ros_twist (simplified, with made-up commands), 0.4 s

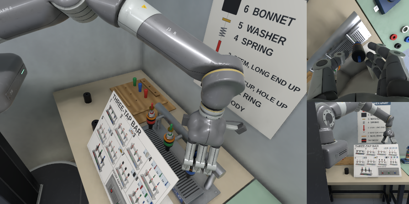R 710 -309 216, -3 -6 -100, -43 -90 7, 52, tips 0 -39 176, 30 36 178, 0 37 178, -30 36 178. Camera 473 -584 703, 22 73 -65, 97 -24 6

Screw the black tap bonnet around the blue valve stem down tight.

twist: {linear: {x: -0.005, y: -0.001, z: -0.001}, angular: {x: 0.00, y: 0.00, z: 1.70}}
gripper: {position: 0.052}
thumb: {thumb_x: 0.000, thumb_y: 0.000, thumb_z: 0.000}
index: {index_x: 0.000, index_y: 0.000, index_z: 0.000}
middle: {middle_x: 0.000, middle_y: 0.000, middle_z: 0.000}
ring: {ring_x: 0.000, ring_y: 0.000, ring_z: 0.000}
